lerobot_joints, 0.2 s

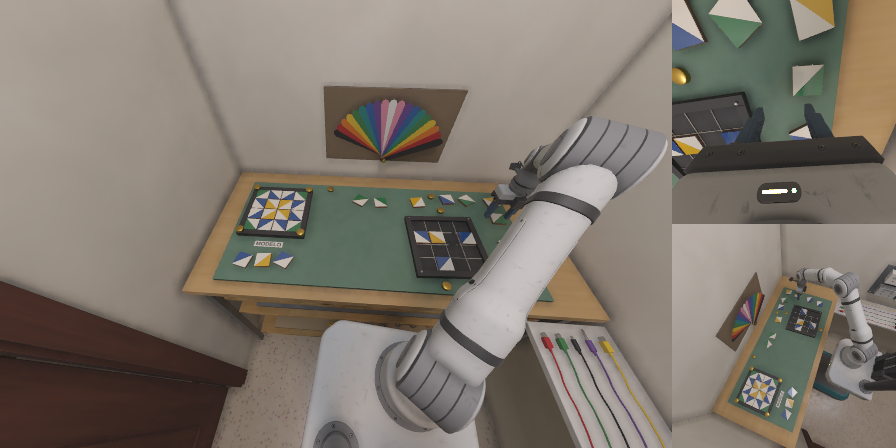R joints 30 44 81 0 55 -35, 601 -317 73, -1 1 -100, 8 -100 -1, 58. Torso joints 467. Base. Camera -2 162 672, 61 10 -78, 16 -99 0
{"j1.pos": 30.4, "j2.pos": 43.9, "j3.pos": 81.5, "j4.pos": 0.1, "j5.pos": 55.1, "j6.pos": -34.8, "grip.pos": 53, "t1.pos": 467.2, "forward.pos": 0.0, "left.pos": 0.0, "turn_left.pos": 0.0}

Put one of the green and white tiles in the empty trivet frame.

{"j1.pos": 31.4, "j2.pos": 49.2, "j3.pos": 72.1, "j4.pos": 0.0, "j5.pos": 58.4, "j6.pos": -34.9, "grip.pos": 53, "t1.pos": 467.2, "forward.pos": -0.1, "left.pos": 0.0, "turn_left.pos": 0.0}
